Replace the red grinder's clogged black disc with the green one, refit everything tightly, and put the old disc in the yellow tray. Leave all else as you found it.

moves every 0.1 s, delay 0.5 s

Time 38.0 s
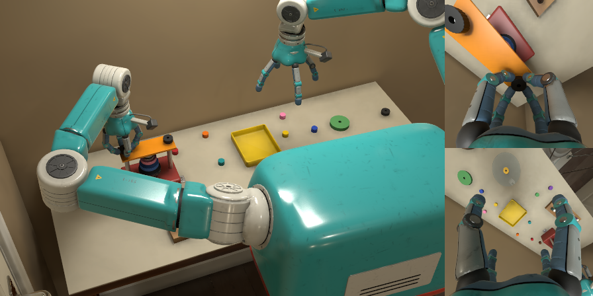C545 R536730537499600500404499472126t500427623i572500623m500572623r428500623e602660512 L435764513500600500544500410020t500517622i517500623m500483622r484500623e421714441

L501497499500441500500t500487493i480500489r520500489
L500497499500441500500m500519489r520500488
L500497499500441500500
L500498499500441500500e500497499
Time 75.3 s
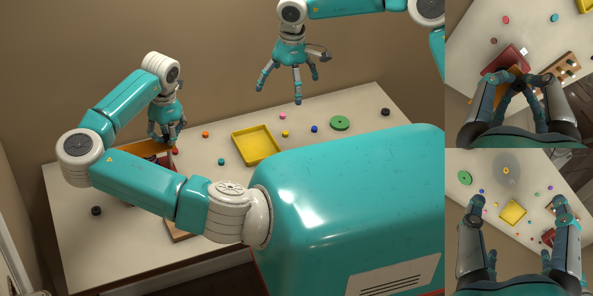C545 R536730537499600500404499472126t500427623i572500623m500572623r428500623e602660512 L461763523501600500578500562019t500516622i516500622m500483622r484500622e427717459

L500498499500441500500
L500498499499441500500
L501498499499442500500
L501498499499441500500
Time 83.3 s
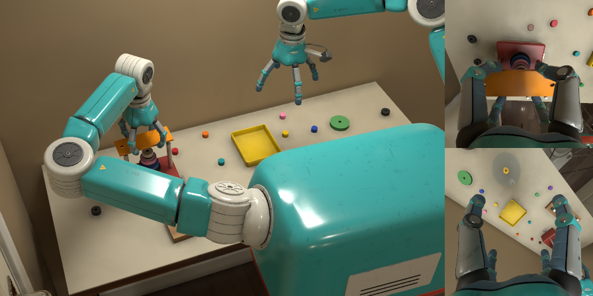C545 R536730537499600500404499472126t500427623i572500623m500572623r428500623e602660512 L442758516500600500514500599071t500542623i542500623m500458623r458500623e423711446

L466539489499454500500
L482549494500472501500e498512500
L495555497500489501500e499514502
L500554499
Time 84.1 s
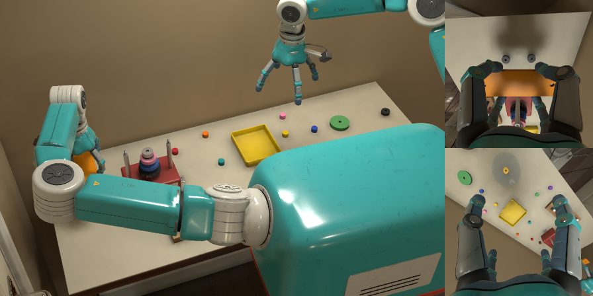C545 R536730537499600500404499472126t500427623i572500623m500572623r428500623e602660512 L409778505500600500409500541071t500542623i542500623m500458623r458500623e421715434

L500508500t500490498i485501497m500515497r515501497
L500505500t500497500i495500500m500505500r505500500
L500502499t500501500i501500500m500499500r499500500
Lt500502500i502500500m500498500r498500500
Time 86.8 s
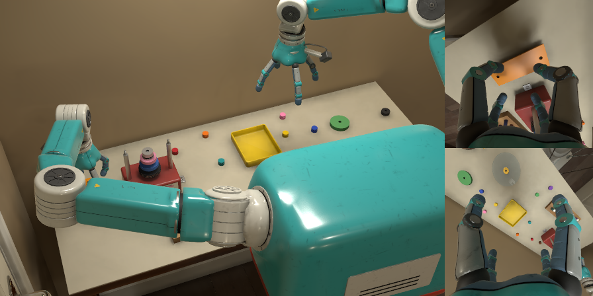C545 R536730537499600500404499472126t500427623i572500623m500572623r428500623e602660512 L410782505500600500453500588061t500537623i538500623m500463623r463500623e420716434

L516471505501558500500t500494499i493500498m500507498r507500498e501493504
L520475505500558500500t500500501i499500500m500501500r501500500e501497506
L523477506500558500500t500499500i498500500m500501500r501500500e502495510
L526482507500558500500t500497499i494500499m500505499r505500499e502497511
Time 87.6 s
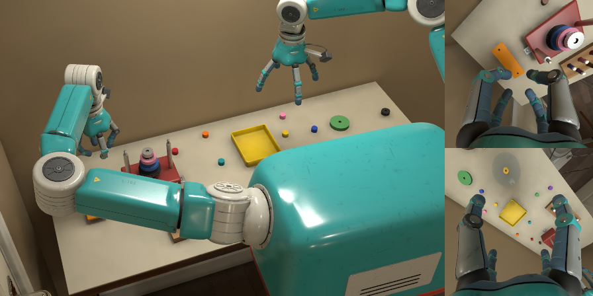C545 R536730537500600500404500472126t500427623i572500623m500572623r428500623e602660512 L422757509500600500594500533039t500527623i525500623m500474622r474500622e421709437

L529511509500557500500t500494498i491500497m500509497r509500497
L525516507500552500500t500500501i503500501m500499501r499500501
L521522506500545500500
L514523504500530500500i507500502
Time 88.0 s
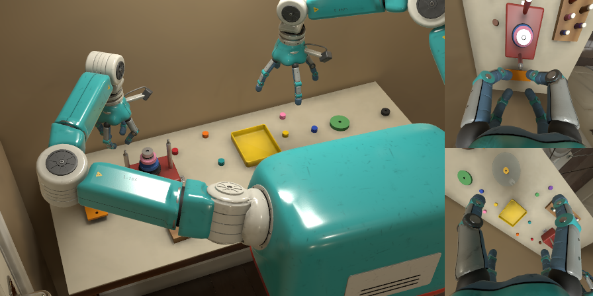C545 R536730537499600500404499472126t500427623i572500623m500572623r428500623e602660512 L435755513500600500586500449034t500524622i522500622m500476622r477500622e422710442

L507522501500515500500
L502516500t500501500
L501510499t500497500i498500500m500501500r502500500
L500506499t500494500i495500500m500505500r505500500
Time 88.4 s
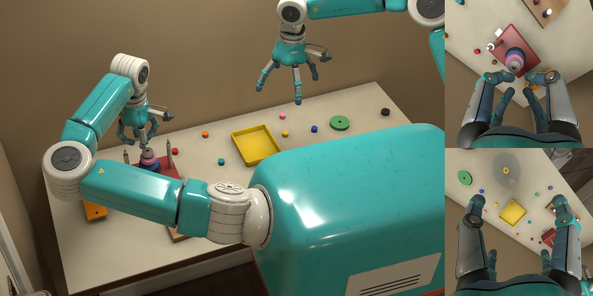C545 R536730537499600500404499472126t500427623i572500623m500572623r428500623e602660512 L446762517500600500526500403032t500523623i522500623m500478622r478500622e423716449

L500503499
L500501499t500495500i495500500m500505500r505500500
Lt500497499i497500499m500503499r503500499
Lt500494497i493500497m500507497r507500497
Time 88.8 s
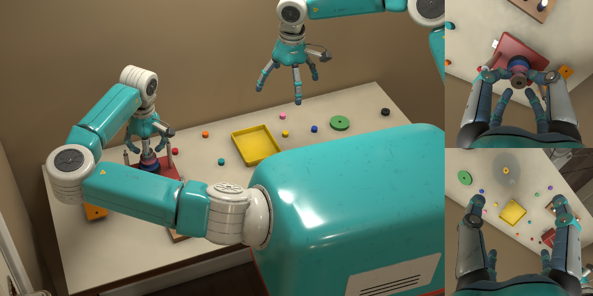C545 R536730537499600500404499472126t500427623i572500623m500572623r428500623e602660512 L448770518500600500513500401035t500524623i524500623m500476623r476500623e423719450

Lt500493497i492500496m500509496r509500496
Li492500496r509500496
L500498500501483500500t500490495i487500494m500513494r514500493
L500498500500459499500t500489494i486500493m500515492r515500492e500497500
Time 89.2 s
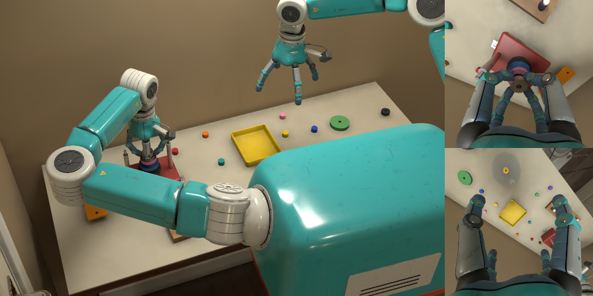C545 R536730537499600500404499472126t500427623i572500623m500572623r428500623e602660512 L448771518500600500513500401023t500518623i518500623m500481623r481500623e423720450

L500498500500445499500
L500498500500442500500t500489494i485500492m500515492r516500492
L500498499500442500500t500487493i483500491m500517491r517500491
L500498499500441500500t500486493i482500491m500518491r519500490
L500497499500440500500i482500490m500519490
L500498499499442500500
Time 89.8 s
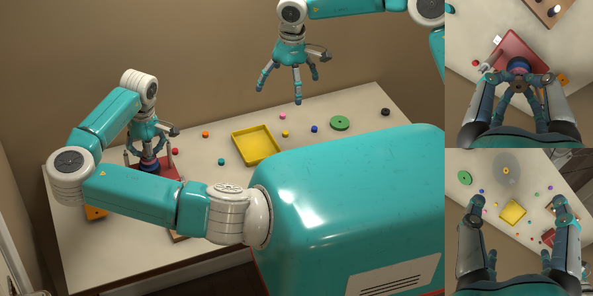C545 R536730537499600500404499472126t500427623i572500623m500572623r428500623e602659512 L448772518500600500550500414022t500517623i518500622m500482622r482500622e423719450

L500498499499441500500
L500497499500441500500m500518490e500496501
L500498499500441500500i482500491
L500498499500442500500
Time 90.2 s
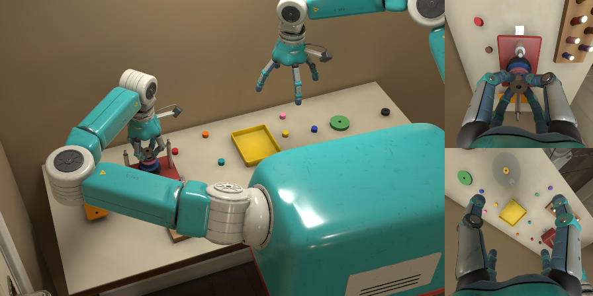C545 R536730537499600500404499472126t500427623i572500623m500572623r428500623e602659512 L448772518500600500599500483022t500517622i517500622m500482622r482500622e423719449

L500498499499442500500
L500498499499441500500t500487493i483500491m500517491r518500490
L500498499499441500500t500489495i487500494m500514494r515500493
L500498499500442500500t500491496i489500495m500512495r512500494
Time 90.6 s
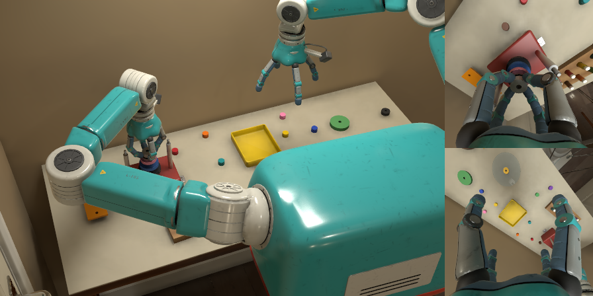C545 R536730537499600500404499472126t500427623i572500623m500572623r428500623e602659512 L448771518500600500576500565022t500517622i517500622m500482622r482500622e423718449

L501498499500441500500t500492496i491500496m500510495r511500495
Re500501500 L501498499500441500500t500493497i492500497m500509496r510500496e500496500
L501498499499442500500t500494497i493500497m500508496r508500496
L501498499499442500500m500508497r508500497
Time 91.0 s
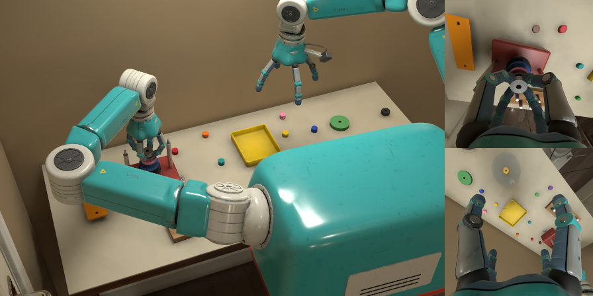C545 R536730537499600500404499472126t500427623i572500623m500572623r428500623e602659512 L448771518500600500499500600022t500517622i517500622m500482622r482500622e423718450

L501498499500441500500i493500497m500507497
L501498499500441500500t500495497i494500497m500506497r507500497
L500498499500442499500t500497499i497500499m500503499r503500499
L500498500500442499500t500501500i501500500m500499500r500500499
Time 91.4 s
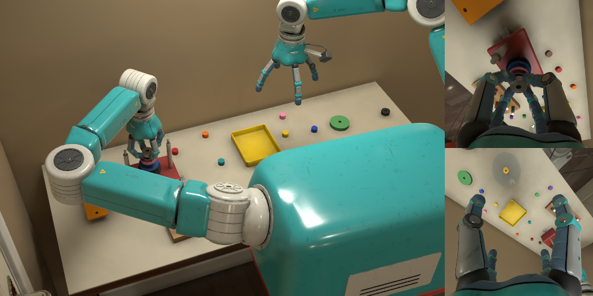C545 R536730537500600500404499472126t500427623i572500623m500572623r428500623e602660512 L448771518500600501423500564022t500517623i518500622m500482622r482500622e423717450

L501498500500475500500t500502500i502500500m500498500r498500500
L501498499500522500500t500503500i503500500m500497500r497500500
L500499499500549500500t500503500i503500500m500496500r496500500
L500499499500556500500m500498500r497500500e500499499
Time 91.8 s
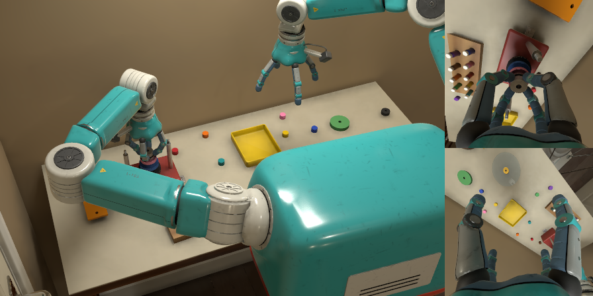C545 R536730537499600500404499472126t500427623i572500623m500572623r428500623e602660512 L448771518500600500402500482023t500518622i518500622m500481622r482500622e423717449

L500498499501557500500t500502500i502500500m500498500
L500498500501558500500t500502500i502500500
L500499499501557501500r499500500
L500499499501557501500
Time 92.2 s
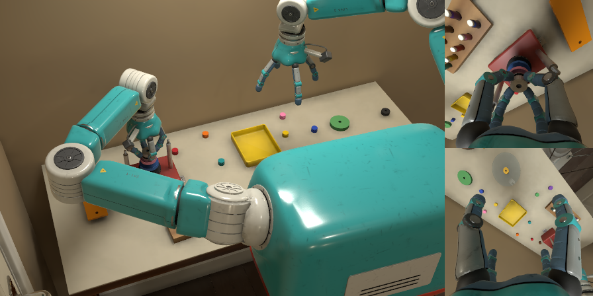C545 R536730537499600500404499472126t500427623i572500623m500572623r428500623e602660512 L448771518500600500404500472028t500521623i521500622m500479622r479500623e423718449

L500499499500557500500t500501500m500499500
L501498499500557500500
L501498499501557500500
L500499499501556500500e499499500
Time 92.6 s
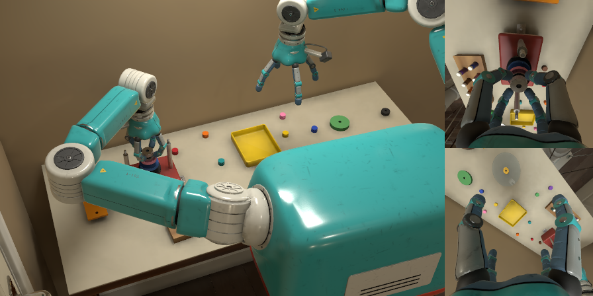C545 R536730537499600500404499472126t500427623i572500623m500572623r428500623e602660512 L448771518500600500422500562034t500524623i523500623m500477623r477500623e423718449

L500499500501557500500
L500498500500557500500
L500499499500557501500
L500499499501557500500
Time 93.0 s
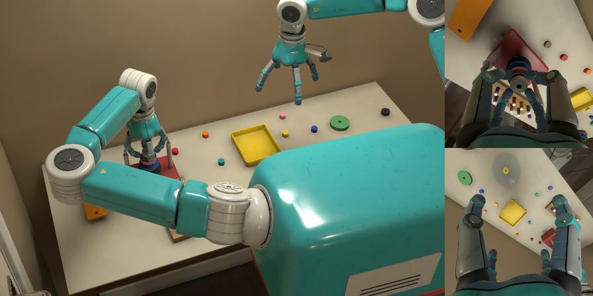C545 R536730537499600500404499472126t500427623i572500623m500572623r428500623e602660512 L448771518500600500484500599035t500524623i524500623m500476623r476500623e423718449

L501499499501557500500
L500498499501557500500e499498499
L500498500500557500500
L500498500500557500500
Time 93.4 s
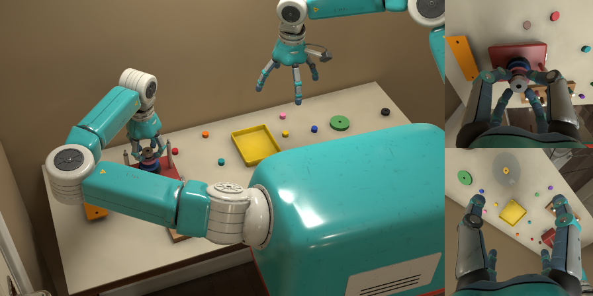C545 R536730537499600500404499472126t500427623i572500623m500572623r428500623e602659512 L448771518500600500564500577035t500525623i524500623m500476623r476500623e423719450

L501499499501558500500
L501499499501557500500t500499501i500500501m500500501r500500501
L500499499500557500500t500496500i496500500m500504500r504500500
L500499499500556500500t500495500i496500500m500504500r504500500
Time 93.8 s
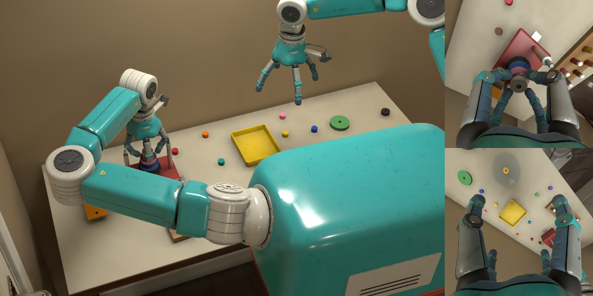C545 R536730537499600500404499472126t500427623i572500623m500572623r428500623e602660512 L448771518500600500600500493035t500525623i524500623m500476623r476500623e423718450

L500499499501540500500t500494500i495500500m500505500r505500500
L500498499501517500500i496500500m500504500r504500500
Lt500495498i493500498m500507498r507500498
Lt500485491i478500488m500522488r522500488
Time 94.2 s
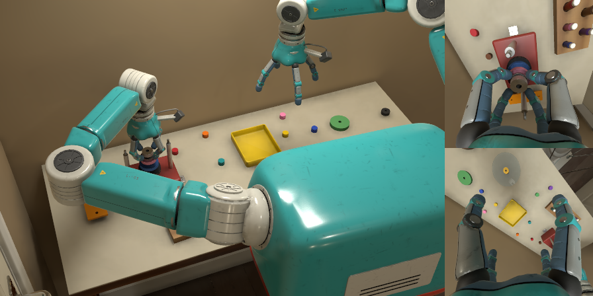C545 R536730537499600500404499472126t500427623i572500623m500572623r428500623e602660512 L448771518500600500568500427035t500524623i524500623m500476623r476500623e423719450

Lt500479486i470500480m500530480r530500480
L500498500500483500500t500482489i474500484m500525484r525500484
L500497500499459501500t500484491i477500486m500523486r522500486e500496501
L500497500499445501500t500485492i478500487m500521488r521500488
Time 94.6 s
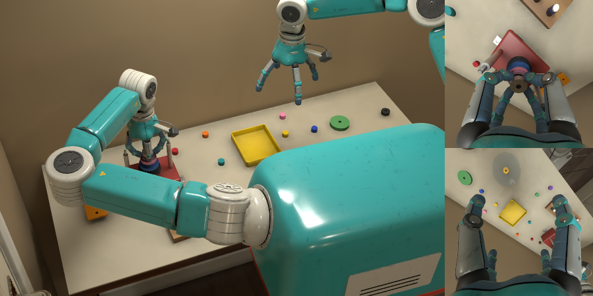C545 R536730537499600500404499472126t500427623i572500623m500572623r428500623e602660512 L448771518500600501528500404026t500519624i520500623m500480623r481500623e423720449

L500497500500441500500t500486492
L500497500500441500500i479500488m500520489r520500488
L500497500500441500500
L500497500500441500500t500486493i480500489r520500489
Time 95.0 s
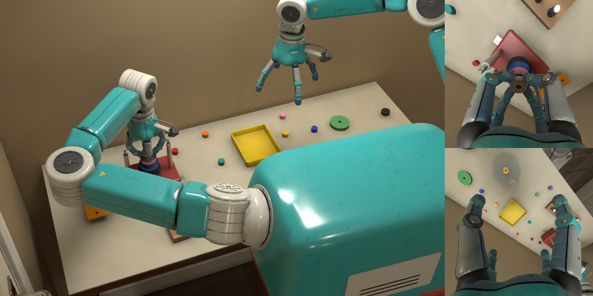C545 R536730537499600500404499472126t500427623i572500623m500572623r428500623e602660512 L448771518500600500545500411021t500517622i518500622m500482622r483500622e423719450

L500497500500442500500m500519490
L500497500500442500500
L500498500500441500500
L500498499500441500500e500496500
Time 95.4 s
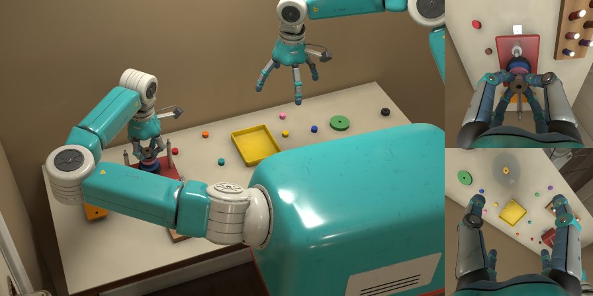C545 R536730537499600500404499472126t500427623i572500623m500572623r428500623e602660512 L448771518500600500597500477022t500517622i518500622m500482622r483500622e423719450

L500497499500441500500
L500498499499442500500
L500498499499442500500
L500497499500441500500
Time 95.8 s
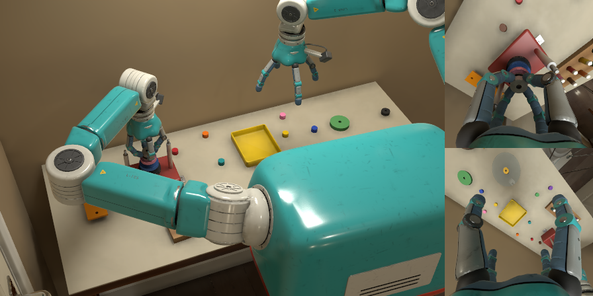C545 R536730537499600500404499472126t500427623i572500623m500572623r428500623e602660512 L448771518500600500581500559022t500517622i518500622m500482622r482500622e423719450

L500497499500440500500
L500498499499441500500
L500498499499441500500
L501497499499441500500
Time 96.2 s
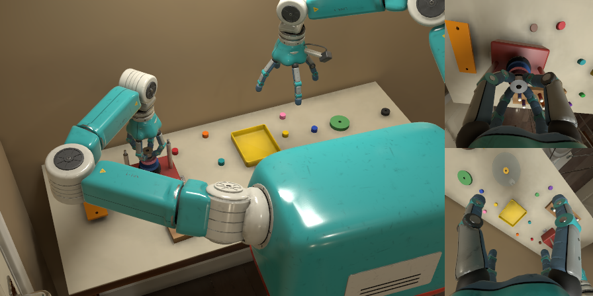C545 R536730537499600500404499472126t500427623i572500623m500572623r428500623e602659512 L448771518500600500507500600022t500517622i518500622m500482622r482500622e423718450

Re500501500 L501497499500442500500e500496500
L501498500500442500500
L501497500500441500500t500488494i482501491m500517491r518501491
L501497500499441500500t500494497i492500496m500508496r508500496
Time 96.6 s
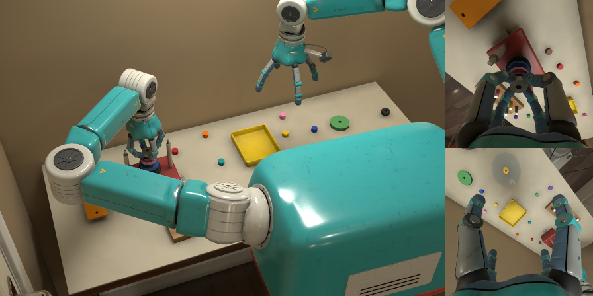C545 R536730537499600500404499472126t500427623i572500623m500572623r428500623e602659512 L448771518500600500427500569022t500517622i518500622m500482622r482500622e423718450

L501498500499443500500t500501500i501500500m500499500r499500500
L501498499500476500500t500502500i501500500m500498500r498500500
L500498499501523500500t500502500i502500500m500497500r497500500
L500498499501550500500t500502500i503500500m500497500r497500500
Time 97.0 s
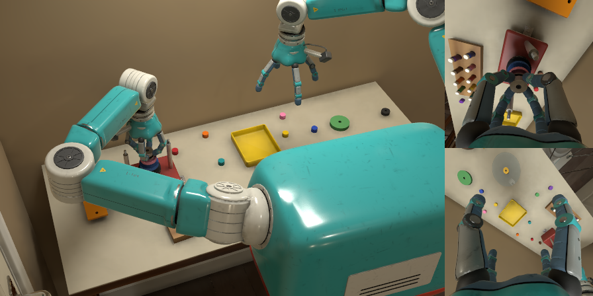C545 R536730537499600500404499472126t500427623i572500623m500572623r428500623e602659512 L448771518500600500403500478022t500517622i518500622m500482622r483500622e423717450

L500499499500557500500
L500499499500559500500t500502500m500498500r498500500e501498500
L500499499500558500500t500502500i502500500m500498500r498500500
L501498499501559500500t500502500
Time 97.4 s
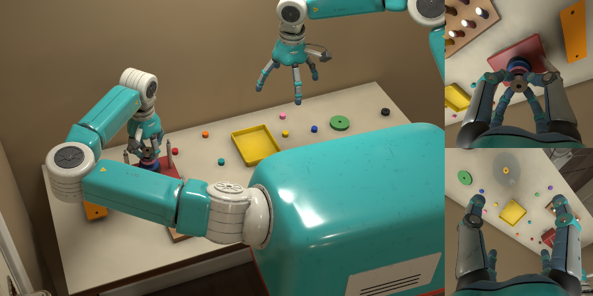C545 R536730537499600500404499472126t500427623i572500623m500572623r428500623e602659512 L448771518500600500419500442026t500520623i520500623m500480622r480500623e423717450

L501499499501559500500t500502500r498500500
L500499499500559500500m500499501
L500499500500558500500r499500501
L500498500501558500500i501500501
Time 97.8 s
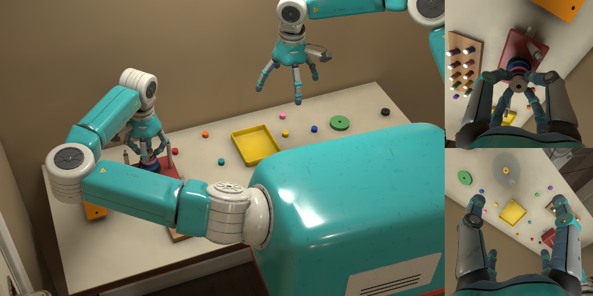C545 R536730537499600500404499472126t500427623i572500623m500572623r428500623e602660512 L448771518500600500403500523031t500522623i522500623m500478622r478500623e423717450

L500498499501558500500
L500498499501558500500i501500500
L501499499501559500500
L501499499500559500500e500499501
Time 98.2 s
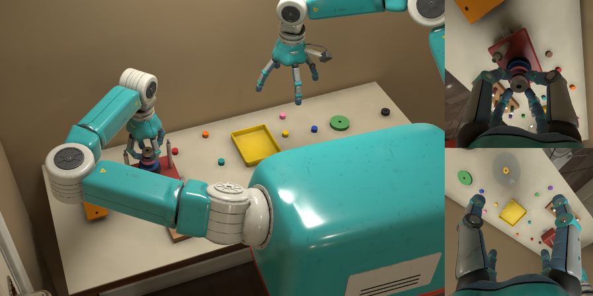C545 R536730537499600500404499472126t500427623i572500623m500572623r428500623e602660512 L448771518500600500455500589035t500524623i524500623m500476623r476500623e423718450

L500499499500558500500
L500498500501559500500
L500499499501559500500
L500499499501559500500
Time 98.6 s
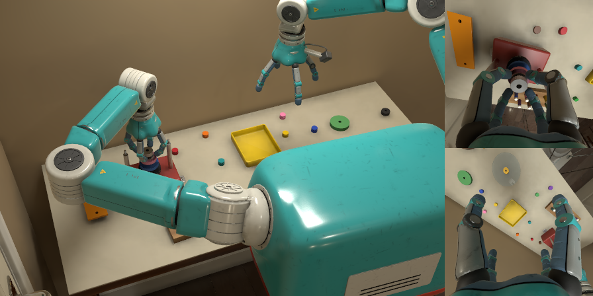C545 R536730537499600500404499472126t500427623i572500623m500572623r428500623e602660512 L448771518500600500539500592035t500524623i525500623m500476623r475500624e423719450

L500499499500558500500
L501498500500558500500
L501498500501559500500t500499501i499500501m500502500r503500500e500498501
L500499499501558500500t500496501i496500501m500505500r506500500
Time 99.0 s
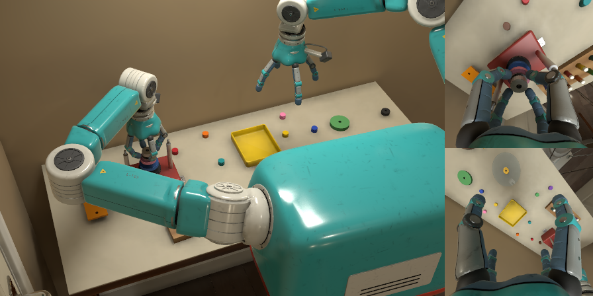C545 R536730537499600500404499472126t500427623i572500623m500572623r428500623e602659512 L448771518500600500596500529035t500524623i525500623m500476623r476500624e423719450

L500498499501558500500i495500500m500506500
L500498499500541500500t500494500i494500500m500505500r505500500
L500499499500519500500t500496498i494500498m500505498r505500498
Lt500492496i488500495m500511495r512500494
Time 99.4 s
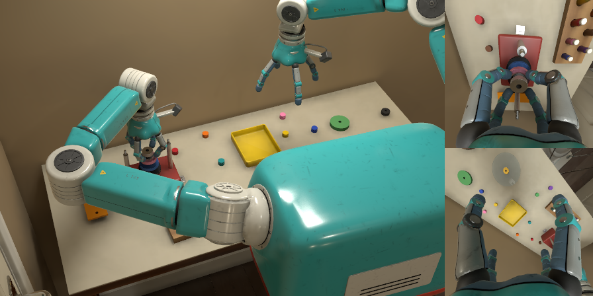C545 R536730537499600500404499472126t500427623i572500623m500572623r428500623e602660512 L448771518500600500584500445035t500524623i525500623m500476623r476500624e423719450

Lt500491495i487500493m500514493r515500492
L500498500500499500500t500490496i486500493m500515493r515500493
L501498500500482501500t500490496i486500493r515500493
L501498499500459501500m500514493
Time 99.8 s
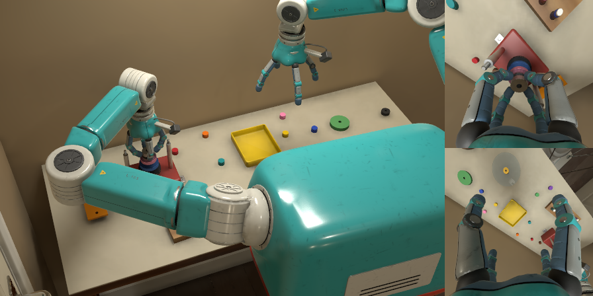C545 R536730537499600500404499472126t500427623i572500623m500572623r428500623e602660512 L448771518500600500530500405025t500519624i520500624m500481624r481500624e423719450

L501498499500446500500t500490495
L500498499500442500500
L500498499500441500500
L501498500500441500500
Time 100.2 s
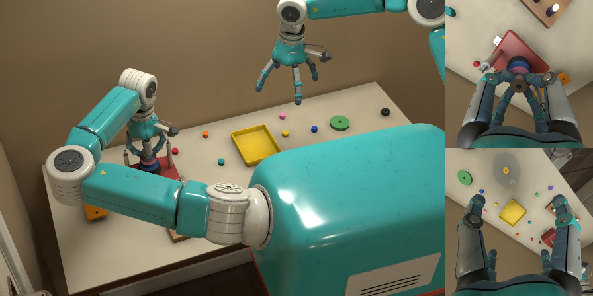C545 R536730537499600500404499472126t500427623i572500623m500572623r428500623e602660512 L448771518500600500532500405022t500518623i518500622m500483622r482500623e423719450

L501498500500441500500e500496501
L501498500500441500500i486500493m500515492r516500492
L500498500500442500500t500490495i485500493m500516492r517500492
L500498499500442500500i486500493m500515492r516500492
